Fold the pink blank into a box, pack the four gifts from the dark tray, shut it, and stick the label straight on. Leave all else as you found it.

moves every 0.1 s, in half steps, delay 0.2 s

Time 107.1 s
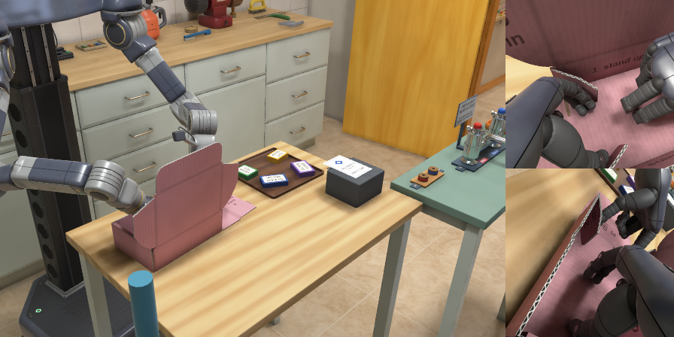C529 R444681492505600497567499575057t515510625i524582626m506582625r490540566l479539559e353637487 L460678513451584477428475565054t514488625i523417626m507419624r490460566l479461559e450650616

L575492528487504483500t501502499
L569482547482510476500t499502500e492512555
L555470551485524471500m500500499
L544462547492538466500t498500500m500501499
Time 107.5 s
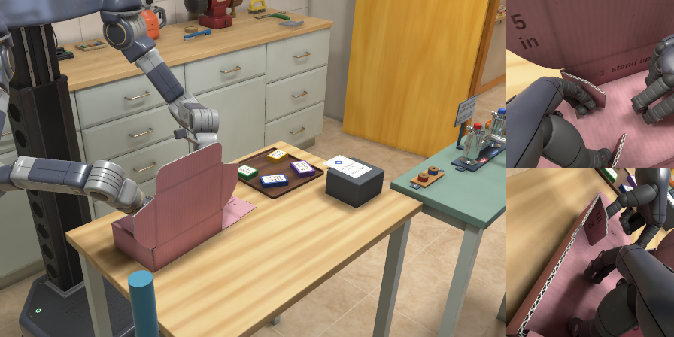C529 R444681492505600497567499575056t515511624i524583625m506582625r490540566l479539559e353637487 L467678516457586472427486567057t517488625i523417626m506416626r490460566l479461559e448652620

R498542501500500503500t502504501 L535470539496546468500
L531482534496550472500
L532494531499552476500
L530502530500552477500
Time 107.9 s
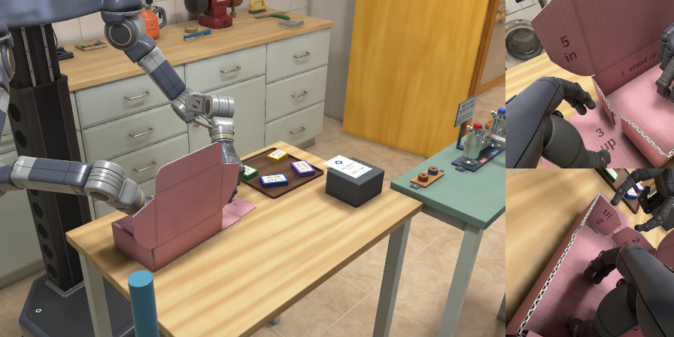C529 R444681492505600497567499575056t515511624i524583625m506582625r490540566l479539559e353637487 L477670526472592474446507584057t515489625i523417626m506416625r490460566l479461559e450651629

L526506528499552478500
Rt501504500 L526508528499552478500
L526508528500554477500
L524506527500554477500
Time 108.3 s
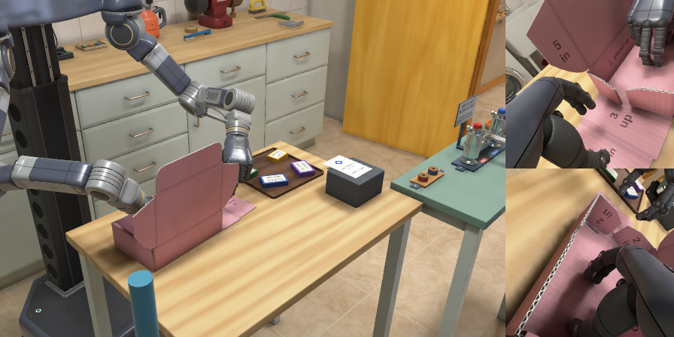C529 R444681492504600497566500575057t515511625i524583625m506582625r490540566l479539559e354637487 L483670534480596482485515598057t515489624i523417626m506417625r490460566l479461559e456646632

L524506527500552477500
L522506526500548480500e528470496
L515504516500530487500
L508504504
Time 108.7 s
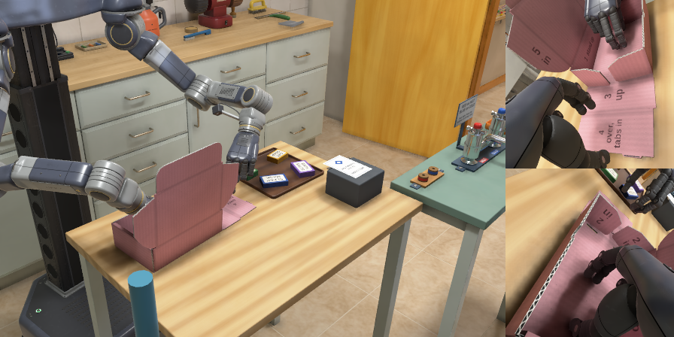C529 R444681492504600497566499575057t515511624i524583625m506582625r490540566l479539559e353637487 L489671541491599488527514595057t515489624i523417626m506417625r490460566l479461559e461641631

L503504498502502499500
hold
hold
L502502499t500503500i499497500m500505499
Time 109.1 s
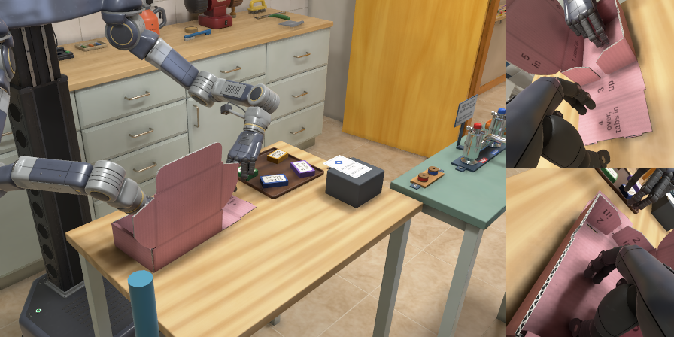C529 R444681492504600497566499575057t515511624i524583625m506582625r490540566l479539559e353637487 L491671543495599489540512591057t515489624i523417626m506417625r490460566l479461559e464638631

Rt501504501 Lt500510501i497489501m499521489
Ri499507501 Lt500517500i494482500m499533472
Lt500519499i493482498m500532458
Lt500513498m501516465
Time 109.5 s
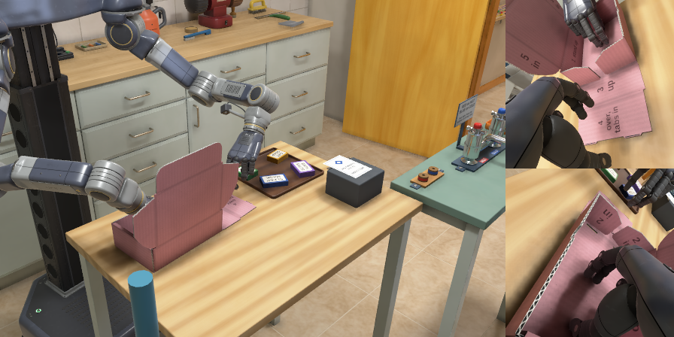C529 R444681492504600497567499575057t515511624i524583625m506582625r490540566l479539559e354637487 L491671543495599489540512591060t515496625i521409627m505432618r490460566l479461559e464638631

Ri499508500 Lm501506480
Lm501501492
hold
Lm500500498
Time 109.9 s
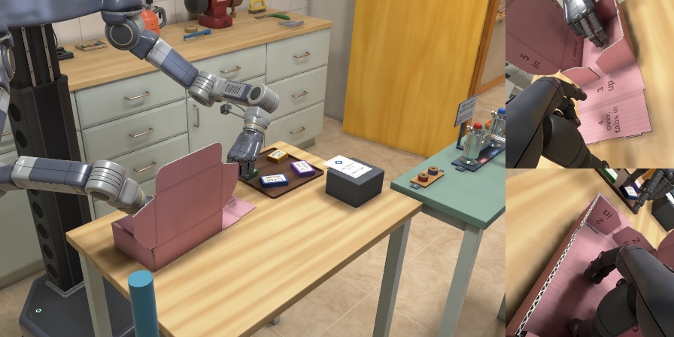C529 R444681492504600497566499575056t515511625i523582626m506582625r490540566l479539559e354637487 L491671543495599489540512591071t515512623i515395624m506456577r490460566l479461559e464638631

L503506498t500487502i499514502
Rt502503500i500508500 L504512495t500484501i499517499
L504516495t500486499i500515496
L502518496t500491493i500512486
Ri500508500 L502518496500502500500t500490486i501511484
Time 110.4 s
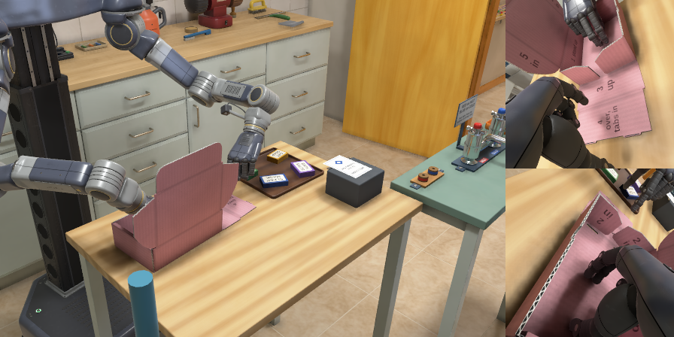C529 R444681492504600497566500575057t515511625i523582625m506582625r490540566l479539559e354637487 L491672543495599489540512591054t515501625i515407625m506456574r490460566l479461559e463638631

L502518493t501490485i501509489
L502516493t501493490i501503496
L502518496t500495495i500502499
L502518496t499499500i500503499
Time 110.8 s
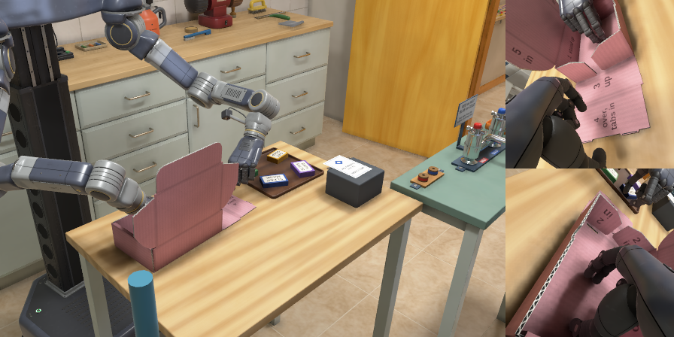C529 R444681492504600497566500575057t515511624i524583625m506582625r490540566l479539559e354637487 L491676542495599489541512590032t516487612i516423608m506456574r490460566l479461559e463639630

Ri499508501 L502516496t500494500i501508498m500500497r500500498l500499498
Rt501503500 L502516496t501499499i500499500m500500501r500500501l501500500
L501518494m500500501r500500501l500500501
L501518494
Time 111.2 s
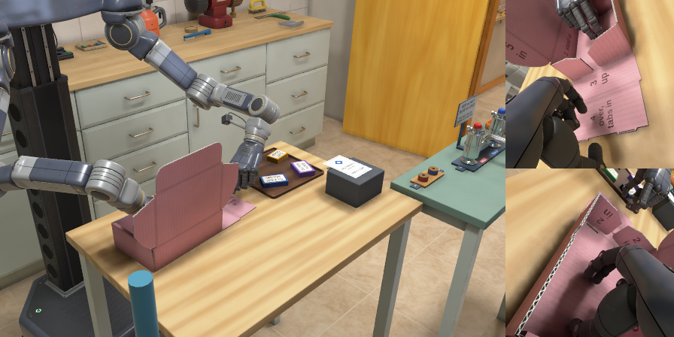C529 R444681492504600497566500575057t515511624i524583625m506582625r490540566l479539559e354637487 L491679542495599489541512590025t515482608i517428607m506456573r490460565l479461559e462640629

L501516494i500499500
L499516496500502503500
L499518496
L499518496500500500500
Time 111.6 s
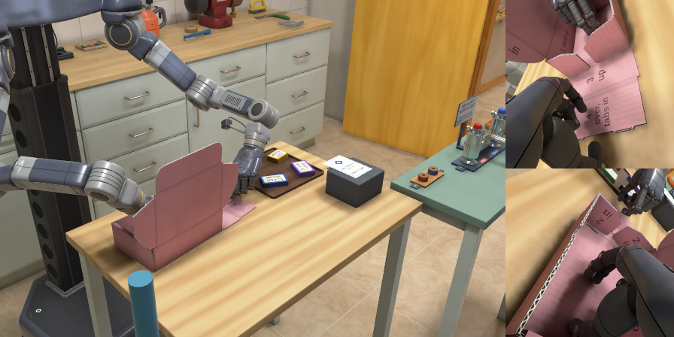C529 R444681492505600497566499575057t515511624i524583625m506582625r490540566l479539559e353637487 L491682541495599489541512590026t517482607i516425607m506457574r490460566l478461560e461641629

L499516496
L495512491
L491508485
Rt502503501i500509500 L484508479
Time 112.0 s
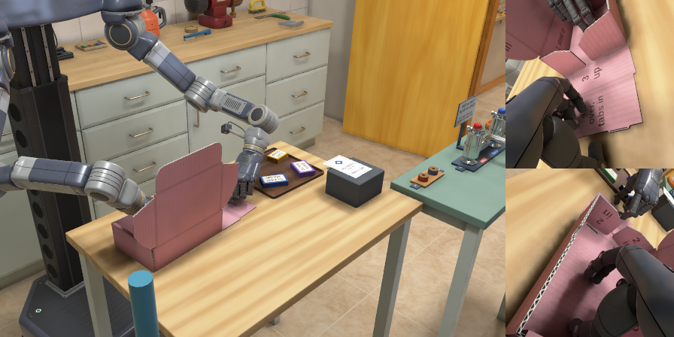C529 R444681492505600497566499575057t515511624i524583625m506582625r490540566l479539559e353637487 L490685540495599489541513590026t517482606i516425607m506457574r490460566l478461560e461642628

L482508476
L484502479t500499500
L487492483
Ri500510501 L487482483e506492501
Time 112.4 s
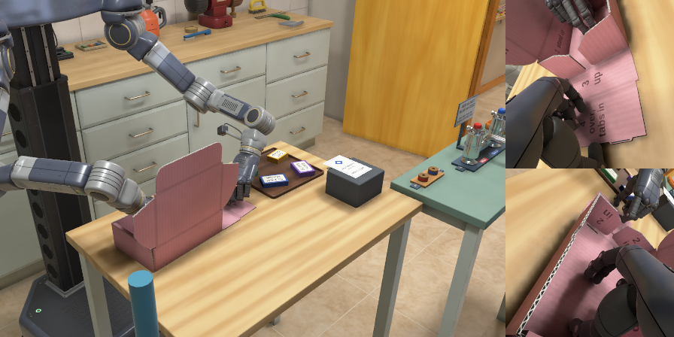C529 R444681492505600497566499575057t515511624i523582625m506582625r490540566l479539559e354637487 L488685538496599489541512590028t516484607i516425607m506456574r490460566l478461560e460642627

Ri500511501 L485472481t502495497e508490501
Rt501505501 L483466478t502493496
Ri500512500 L476464473t502492495
Rt501506500 L469466466t502491495
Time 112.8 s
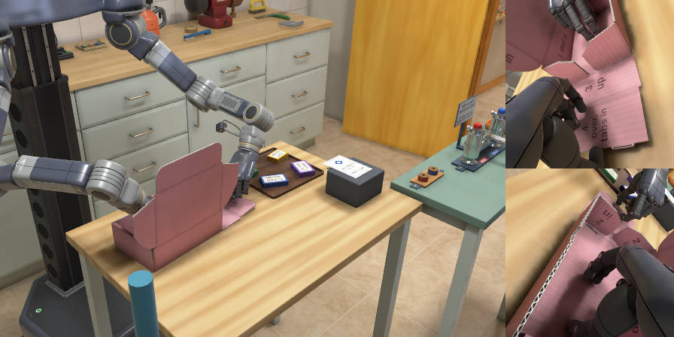C529 R445681492504600497566499575057t515509625i524581625m506582625r490540566l479539559e354637487 L487682537495599489541512590031t515486609i516425607m506456574r490460566l478461560e461640627

Ri500513500 L463470458t503492495
L476480468492498506500t503493497
Rt502506500 L506492501477492513500
L530482525468488514500t502500500
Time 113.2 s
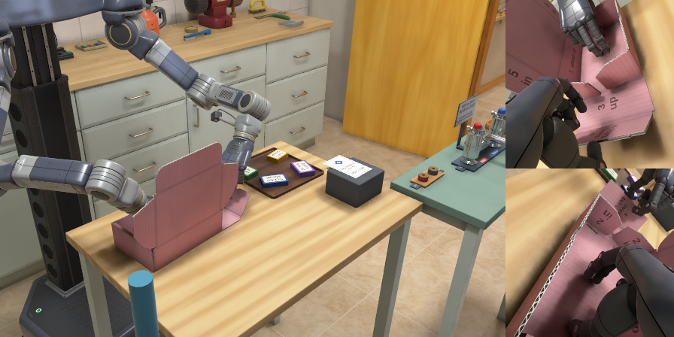C529 R444681492505600497566499575057t515510625i523582625m506582625r490540566l479539559e353637487 L483672532495599489542512590023t516479605i516425607m506456574r490460566l478461560e463638625

L533460530469488512500t499504502
Rt501501501 L523462520479492509500t498505503
L511482507491496505500
Ri500509499
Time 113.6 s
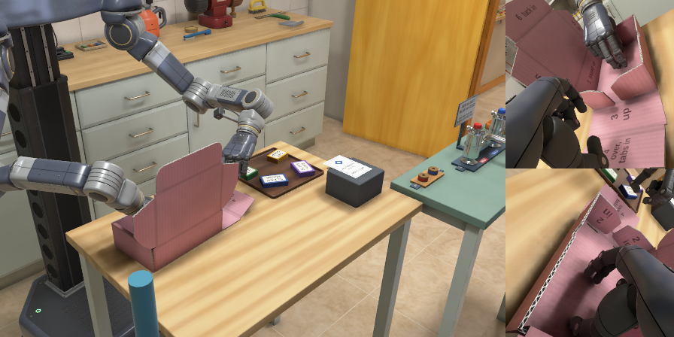C529 R444681491505600497566499575055t515513624i524585626m506582625r490540566l479539559e353637487 L486666534488594469533533588021t519477604i516425607m506456574r490460566l478461560e458644630

Rt501501500i500509499
hold
hold
Ri500509500
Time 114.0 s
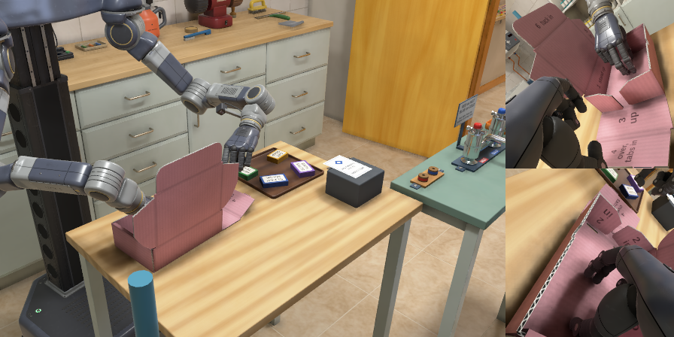C529 R444681492504600497566500575056t515512624i524584625m506582625r490540566l479539559e353637487 L487664536487593465531538587025t517481606i516425607m506456574r490460566l478461560e458644632

Rt501502501 L505504496
hold
L505504496
Ri500509501
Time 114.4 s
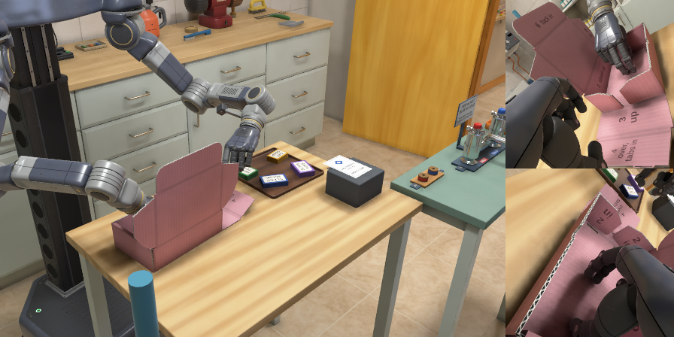C529 R444681492504600497566500575057t515511624i524583625m506582625r490540566l479539559e354637487 L487664535487593465531537587025t517481606i516425607m506456574r490460566l478461560e458644631

hold
hold
Lt500501502i500498503m500500501
Lt501507510i500491512m499498515
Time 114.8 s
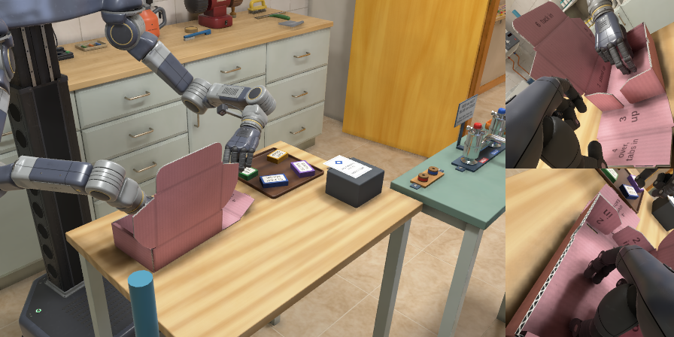C529 R444681492504600497566499575057t515511625i524583625m506582625r490540566l479539559e354637487 L487664535487593465531537587025t517481606i516425607m506456574r490460566l478461560e458644631

Lt503517516i503479517m499481539
Lt501525514i504475512m500457547
Rt501501500 Lt498522507i506482504m501447532
Lm501459511
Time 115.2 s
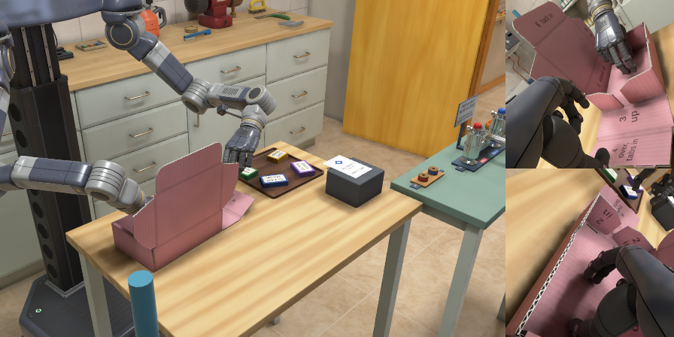C529 R444681492504600497566499575057t515511625i524583626m506582625r490540566l479539559e353637487 L487664535487593465531537587051t519494621i518407624m505448605r490460566l478461560e458644631

Lt497505498i503498499m501476500
hold
hold
L505520519486500511500t500492501i501503500m500505500
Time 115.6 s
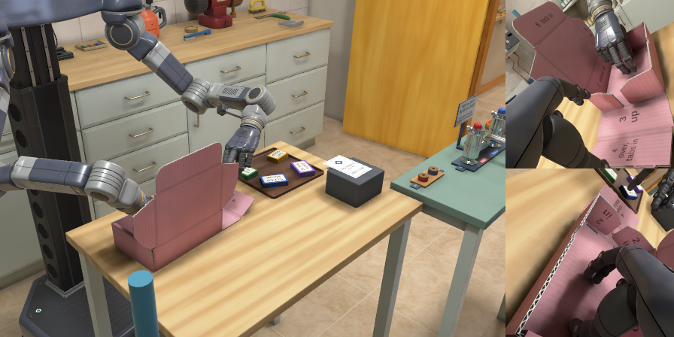C529 R444681492505600497566499575057t515511624i524583626m506582625r490540566l479539559e353637487 L487664535487593465531537587096t516511623i523397625m506396625r490460566l478461560e458644631

L507540538474500522500t500491502i501503500
Rt501501501 L504548535473500524500i501501499m500505500
L499544518478500517500m500505500e476520506
L486534495487502510500i500496498m500505500
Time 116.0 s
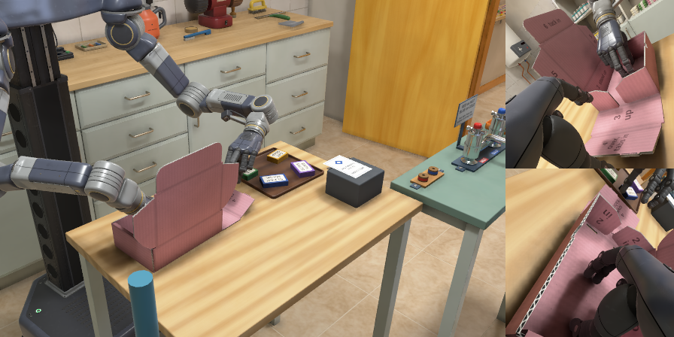C529 R444681492505600497566499575057t515511624i524583626m506582625r490540566l479539559e353637487 L488669540478586454526551582087t515504624i523404627m506399625r490460566l478461560e454648633

Ri499510499 L475520474i500496498
L469500463499498498500t500496500i500494498l501500499
L468484464498494494500t501484501i500499500m500506500r500500498l501500498
Ri500510500 L470460475494492492500t500501500i500496498m500499500r499500500l501500500
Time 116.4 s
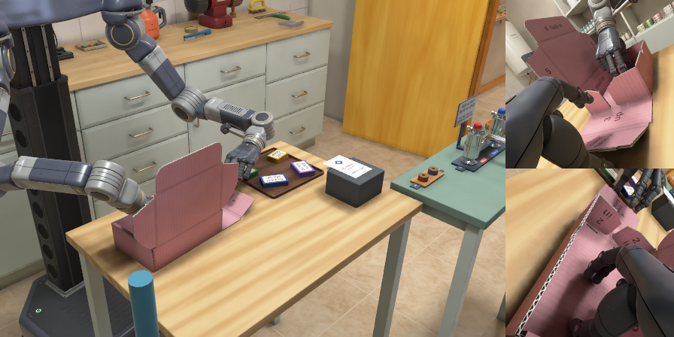C529 R444681492504600497566499575057t515511624i524583625m506582625r490540566l479539559e353637487 L483674538473580447524559577083t515502625i523405627m506404625r490460566l478461560e449652633

L473438481493490490500m500498500l500500501
L473430475495494494500m500497500r500500501l500500501
Rm500501500 L472432466e510494500
Ri500510501 L467440457t501501500i501496498e518490494
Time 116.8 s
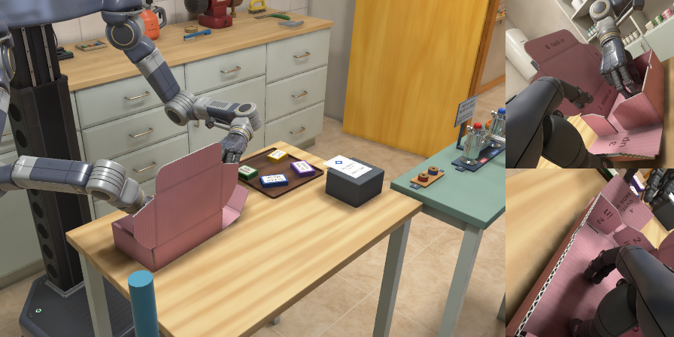C529 R444681492504600496566500575057t515511624i524583625m506582625r490540566l479539559e354637487 L477663533482579442523561576082t514502625i523404627m506404625r490460566l479461560e443655633

L459450451i501495498e515490486
L454462444t501490501i500496499m500505500r500500499l500500499e511494481
L452474441t501491501i500495499m500504500r500500498l500500498e510496477
Ri500511500 L453488443t501492501i500496499r500500497e504498476
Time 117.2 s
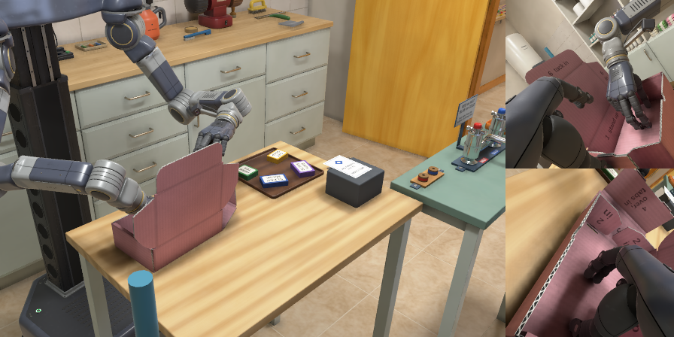C529 R444681492504600497566500575057t515511625i524583625m506583625r490540566l479539559e354637487 L468650524482579442523561576086t514505624i523404627m506404625r490460566l479461560e446653631

L457498447t501493501i500499500m500501500l500500498e500498477
L462510454t501504499i500503499m500496500r500500502l500500502e495502481
L471520462t501506499r500500502l500500502e493504485
L486518478t501508499r500500502e494504492
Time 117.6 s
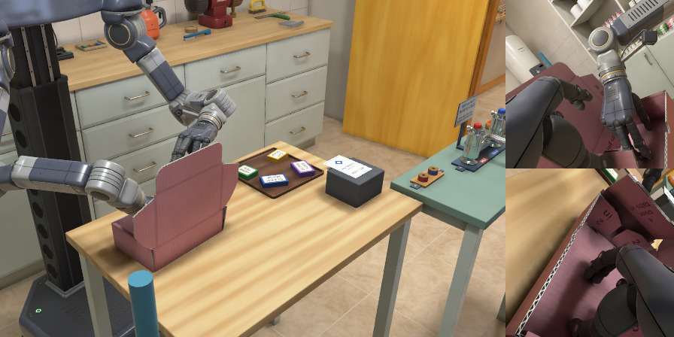C529 R444681492504600497566499575057t515511625i524583625m506583625r490540566l479539559e354637487 L458648512481579442523561576077t515497625i523401626m506408625r490460564l478461557e448652626

Le496504501
Lt501504499
hold
L507502502t501497500i500504500m500504500
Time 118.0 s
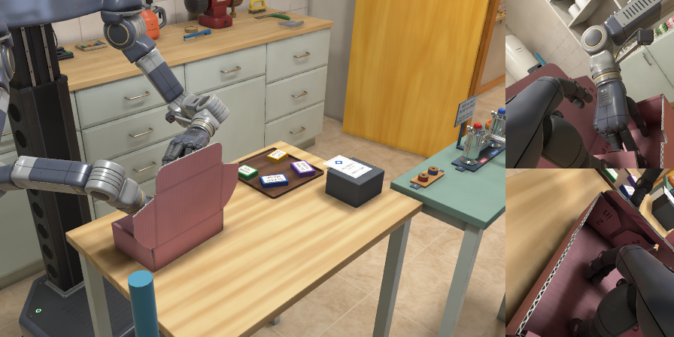C529 R444681492504600497566499575057t515511625i524583625m506583625r490540566l479539559e354637487 L455650508482579442523561576084t515504624i523404625m506404625r490460566l478461559e448653624

L527492525500498500500t500493501i500505500m500505500
L551484549502496499500t500493501i500505500m500505500
L563496562503496500500t500494500i500505500m500505500
L566514566503496500500i500505500m500505500
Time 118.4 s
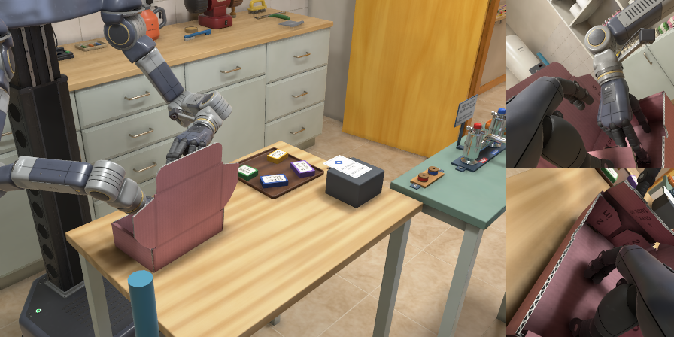C529 R444681492504600497566499575057t515511625i524583625m506583625r490540566l479539559e354637487 L458648513483579441523561576077t515500624i523408625m506408625r490460566l478461559e447653625

Rt501500500 L564526567504496499500t500496500e494504535
L564528567t500495500i500502500m500503500e497500532
L565520571503502500500t500490500i500505500m500505499r500500498l501500498e504494528
L565512574503504500500t500499500i501500500m500499500r500500501l501500500e512488526
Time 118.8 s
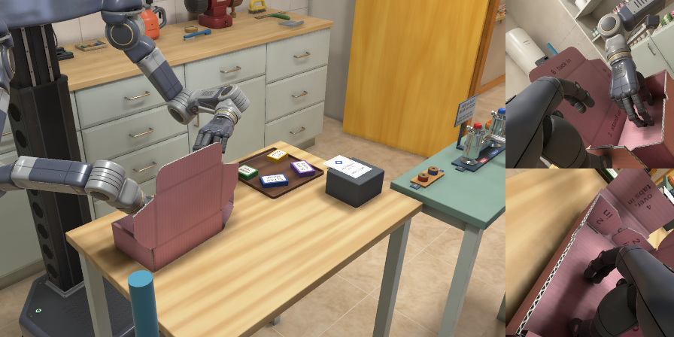C529 R444681492504600497566499575057t515511624i524583625m506583625r490540566l479539559e354637487 L472651528485581443521559578066t515495624i523413625m506413625r490460566l478461559e446654632

L563508575504508499500m500498500r500500501
L557506570503508500500r500500501l500500501
L535504542503506500500i500499500
L514502512
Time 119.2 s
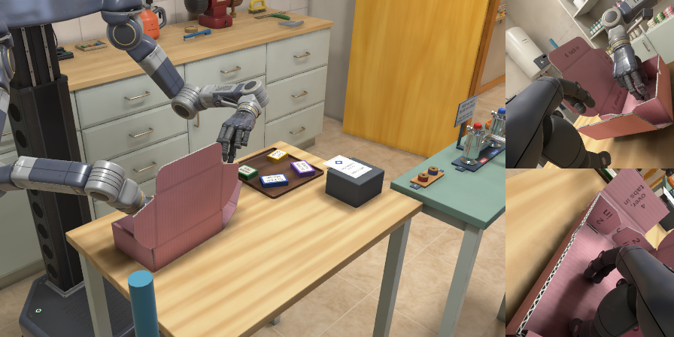C529 R444681492505600497566499575057t515511624i524583625m506583625r490540566l479539559e353637487 L485653545483581445524558578063t515492624i524414625m506414625r490460566l479461559e448651638

L503502498
hold
Rt501500501
hold
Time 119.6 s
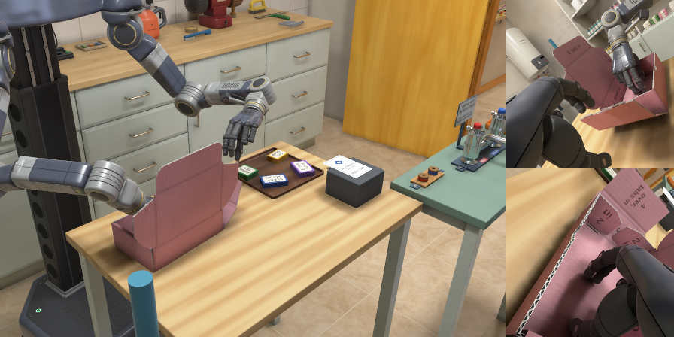C529 R444681492505600497566499575057t515511624i524583625m506583625r490540566l479539559e353637487 L488653549482582445525557578064t515493624i524414625m506413625r490460566l479461559e450650639

L505526504502502499500
L511568514506508498500
L505582506509512498500
L485562481506512498500
L468532459504510499500e500502487
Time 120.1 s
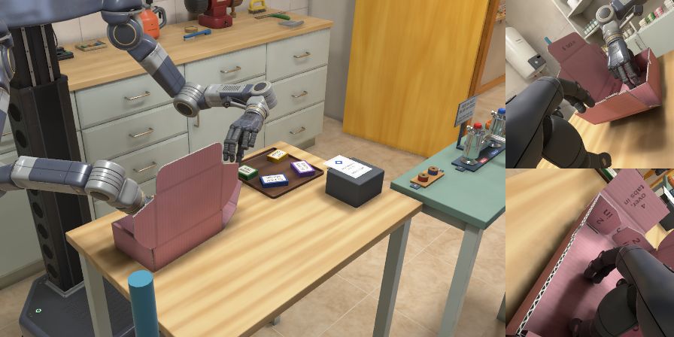C529 R444681492504600497566499575057t515511624i524583625m506583625r490540566l479539559e354637487 L489660550481583448528556578064t515493624i524413625m506413625r490460566l479461559e450650639

L460506448502508499500e503500485
L457486445500510500500e508496481
L459474443500512500500
L462474444500512500500
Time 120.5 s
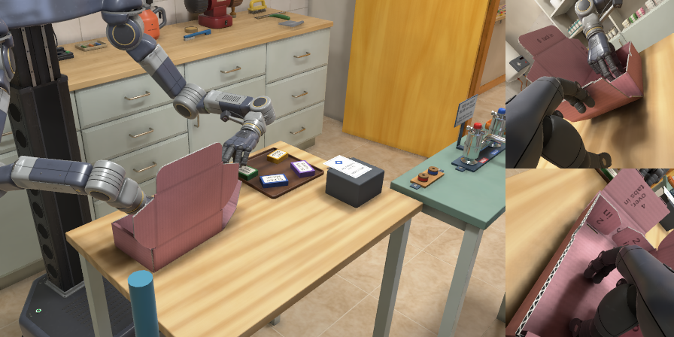C529 R444681492504600497566499575057t515511624i524583625m506583625r490540566l479539559e354637487 L483668544478585452535553577064t515493624i524413625m506413625r490460566l479461559e450651636

L459482443500512500500
L458494442502512499500
L459506441504514499500
L467516450511516494500
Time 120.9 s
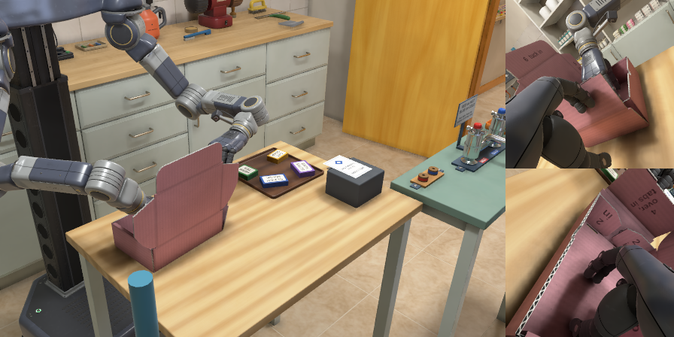C529 R444681492504600497566499575057t515511624i524583625m506583625r490540566l479539559e354637487 L473663532474585454542553574063t515493624i524414625m506413625r490460566l479461559e453649630

L479518466519516485500i500498500
L486518478525514480500e535462473
Ri500512500 L489518483529512478500
L493516488522508483500
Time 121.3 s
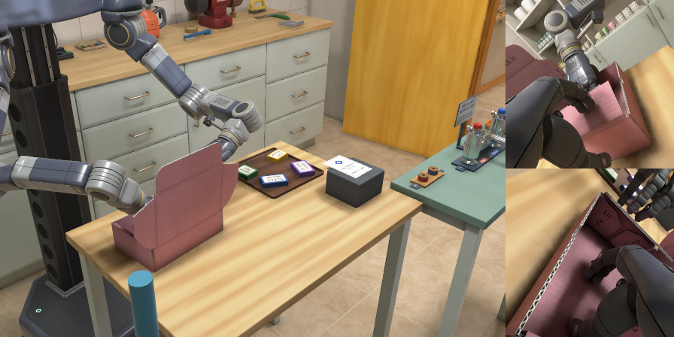C529 R444681492504600497566499575057t515511624i524583625m506583625r490540566l479539559e354637487 L465665522474590464553544572063t515493624i524415625m506413625r490460566l479461559e458644621

hold
Li500501500m500499501
hold
hold
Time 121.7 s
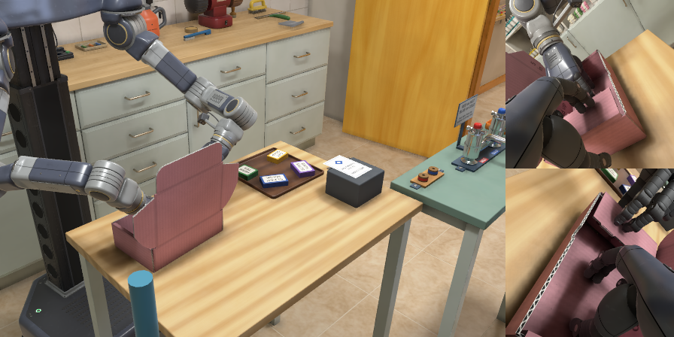C529 R444681492504600497566499575057t515511625i524583625m506583625r490540566l479539559e354637487 L464667521483596480562526574064t515493624i524413625m506414625r490460566l479461559e462638617

Rt501499500 L500504493504502499500t500495500i500505500m500505500
L496506485506504495500
L495508484508504494500t500495500i500505500m500505500
L496508485506502495500t500496500i500505500m500505500
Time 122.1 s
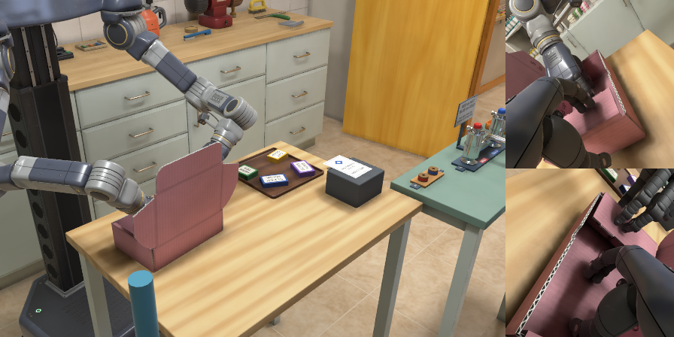C529 R444681492504600497566499575057t515511624i524583625m506583625r490540566l479539559e353637487 L464667520483597480562526574062t515492624i524415625m506414625r490460566l479461559e463638616

L496506485506502495500t500496500i500505500m500504500
L496508485509502493500t500496500i500505500m500504500
L500512490516500488500t500496500i500505500m500504501
Ri500511500 L501518494521500481500t500496500i500505500m500504501
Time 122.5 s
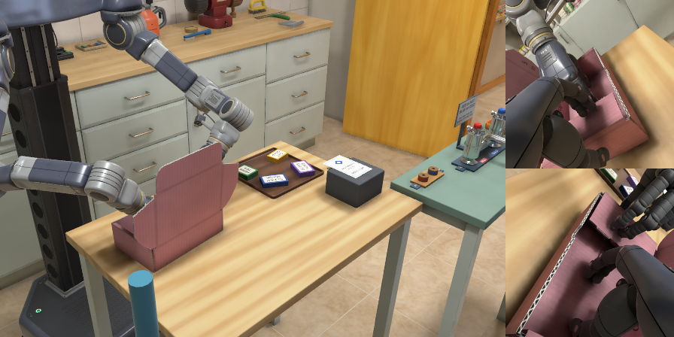C529 R444681492505600497566499575057t515511624i524583625m506583625r490540566l479539559e353637487 L462668518487598485565520573049t515486624i524422625m506421625r490460566l479461559e464635612

Rt501499501 L500518497524500479500t500496500i500505500m500499500
L500520497524500479500t500496500i500505500m500498500
L503520498524500479500t500493499i500503499m500504499
L503518498524500479500r500500498l500500499
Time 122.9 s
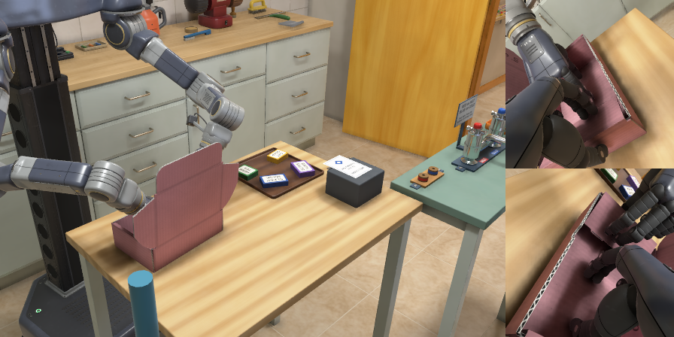C529 R444681492505600497566499575057t515511624i524583626m506583625r490540566l479539559e353637487 L462671517500600500567500575040t515482625i524428625m506425625r490460566l479461559e465631607

L504518499523500480500t500494499i500502500m500506499l500500498
L506520501521500481500t500495499i500502500m500504500r500500498e502474470
L508518501519500483500t500495499i499504500m500504500r500499498
L510514503516500485500t500496500m500503500l500499499
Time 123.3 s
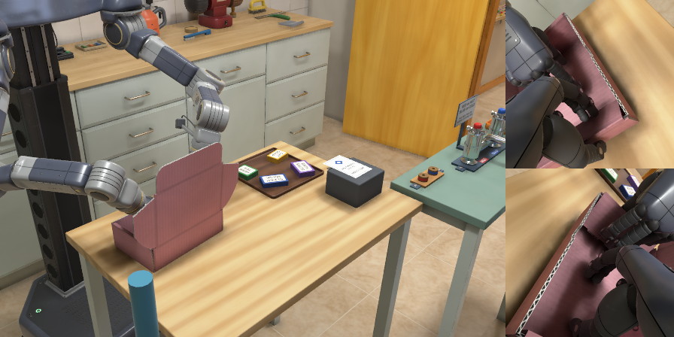C529 R444681492505600497566499575057t515511624i524583626m506583625r490540566l479539559e354637487 L463674518515597518565477573032t515477624i524431625m506429624r490460565l479461558e466626600

L511512504511500491500t500498500
Rt501498500 L512510506505500496500i500502500
Ri501510499 L512510506
L513508507t500499500
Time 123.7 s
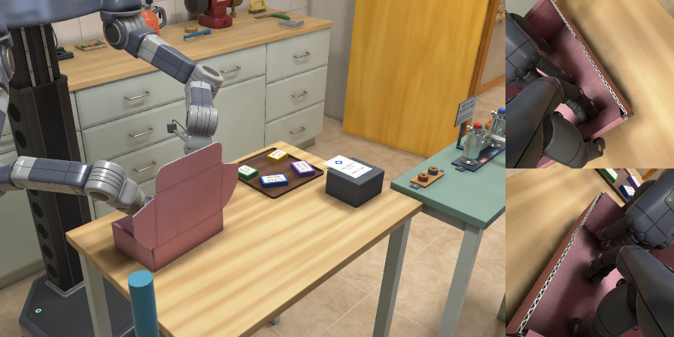C529 R444681492505600497566499575057t515512624i524583626m506583625r490540566l479539559e354637487 L464676518525592529562462569026t516473624i523433625m506431624r490459563l478460557e466621595

Rt501497501 Lt500499500
Ri500509500
hold
hold
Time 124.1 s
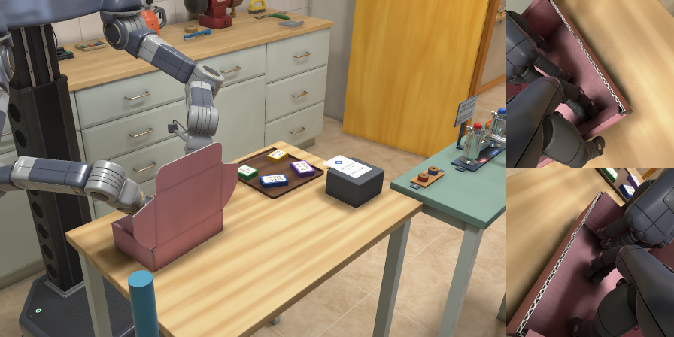C529 R444681492504600497567499575057t515511624i524584625m506583625r490540566l479539559e354637487 L464676519526592529562461569025t516472623i524432625m506431625r490459563l478460557e466622596

hold
L512508506
Rt501496501i500509501 L515508509
hold
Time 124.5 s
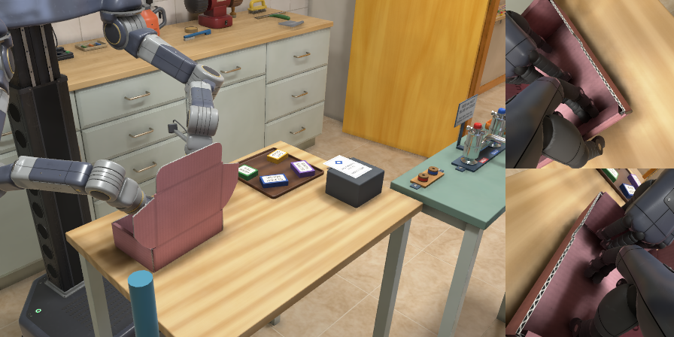C529 R444681492504600496567500575057t515511624i524584625m506583625r490540566l479539559e354637487 L464676519526592529562461569025t516472623i524432625m506431625r490459563l478460557e466622596

hold
Ri500509500
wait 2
L513506507
hold
